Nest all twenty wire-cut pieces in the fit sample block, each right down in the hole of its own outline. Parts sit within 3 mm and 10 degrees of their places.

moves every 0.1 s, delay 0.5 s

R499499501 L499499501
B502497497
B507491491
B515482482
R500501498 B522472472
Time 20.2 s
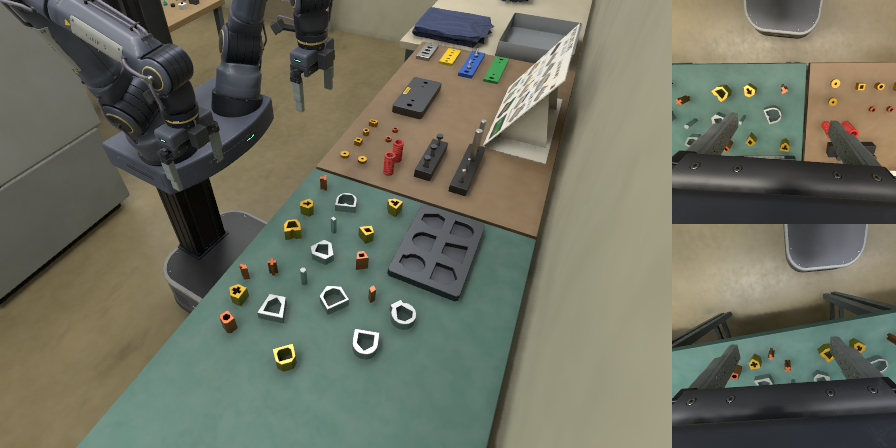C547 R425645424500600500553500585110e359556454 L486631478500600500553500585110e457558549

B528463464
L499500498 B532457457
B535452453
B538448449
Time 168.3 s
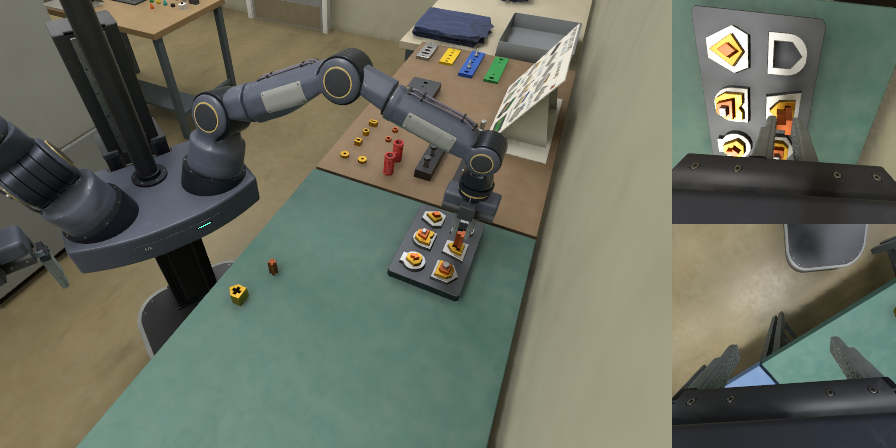C547 R373645343500600500583500555110e324556397 L571682412500600500589500455018e504600446

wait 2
L500500501
L500502501500499500500
L499503500
L498504499
L498504499
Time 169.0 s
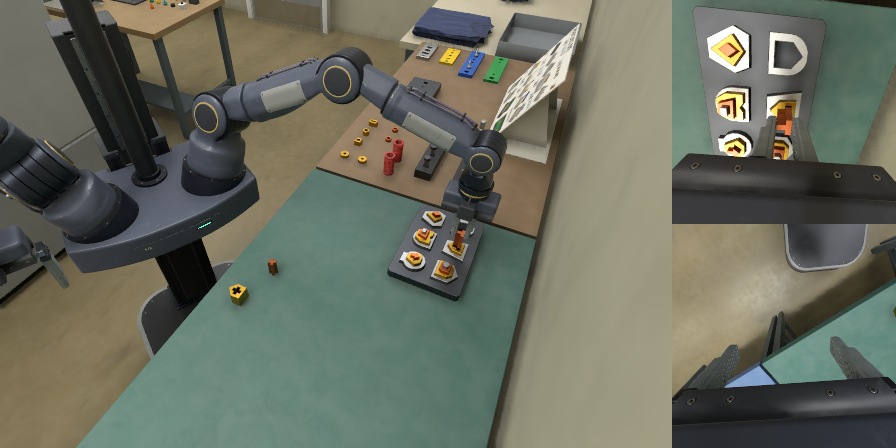C547 R373645343500600500583500555110e324556397 L571681412500600500589500455018e504600446

L499503500
L499501501
L499500501
hold
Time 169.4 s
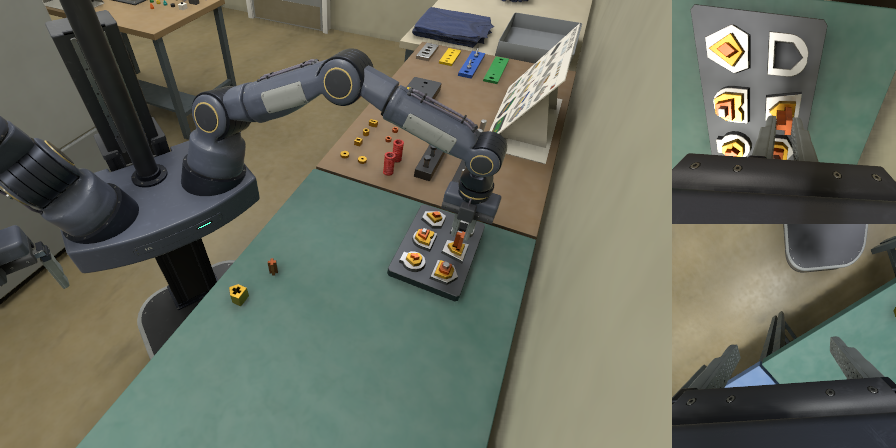C547 R373645343500600500583500555110e324556397 L571683412500600500590500456018e504601446

hold
L499504501
L499510501
L499514501
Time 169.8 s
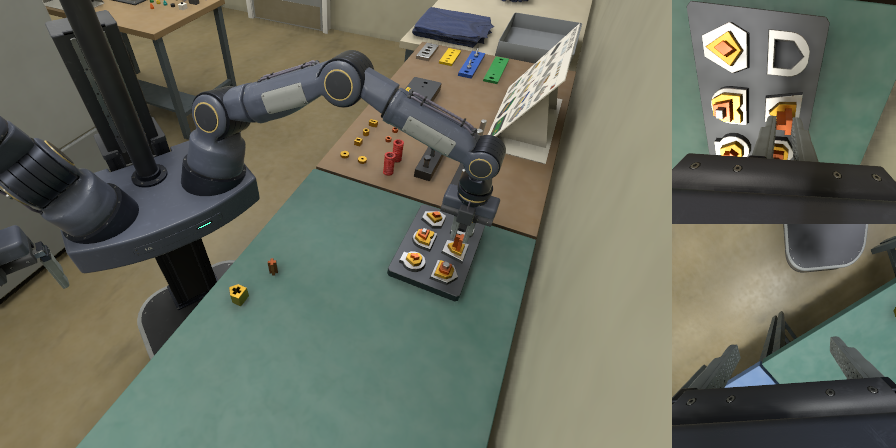C547 R373645343500600500583500555110e324556397 L571684412500600500590500456018e504601445

L499512500
L499509500
L499505500500500500510
L499501501500500500508
hold
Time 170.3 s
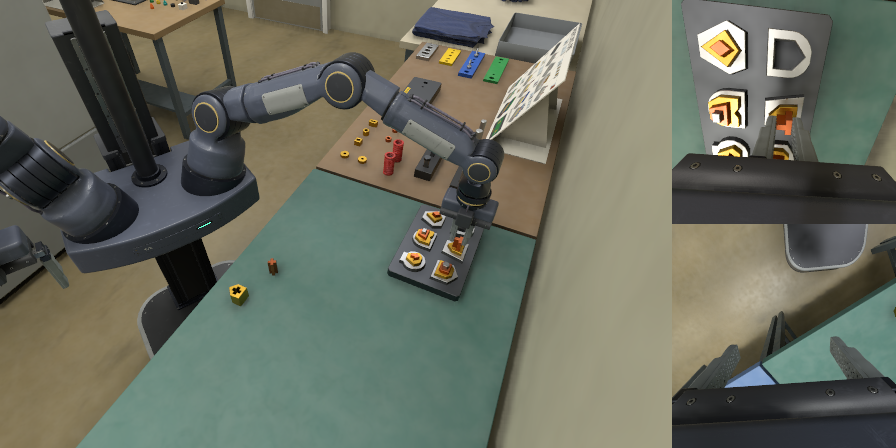C547 R373645343500600500583500555110e324556397 L571688412500600500590500456018e505603445

hold
hold
hold
L499498500
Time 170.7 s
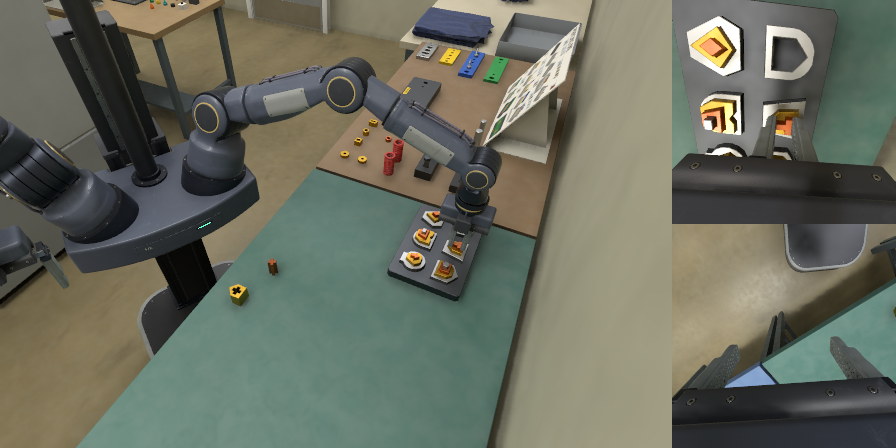C547 R373645343500600500583500555110e324556397 L571691412500600500590500456018e505605445

L499492500
L498485500500501499520
L489483498500504499500
L476486495500508500500
L458491490500514500500
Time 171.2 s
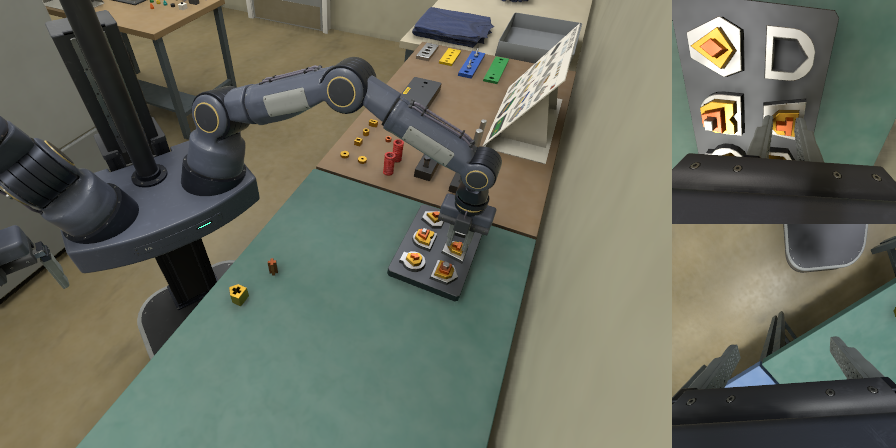C547 R373645343500600500583500555110e324556397 L571691412500600500590500456026e505605445

L441496487500520500500
L433498486500523500500
L430498485500524501500
L431499484500524501500
